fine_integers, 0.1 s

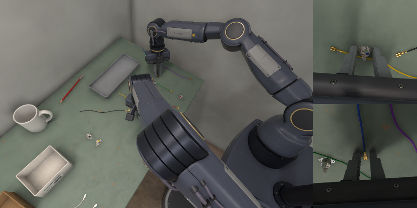R 616 -259 865, -24 20 -95, -64 -77 0, 15. L 548 -9 869, 0 1 -100, 100 8 0, 27. Camera 359 269 1548, 21 -47 -86, -84 -53 8
61581,-25932,86456,-28225,10189,4490,1537,54799,-893,86873,-21275,-23059,-69,2664

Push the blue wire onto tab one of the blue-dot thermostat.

61510,-25928,86456,-28230,10184,4480,1536,54801,-867,86881,-21285,-23069,-77,2664
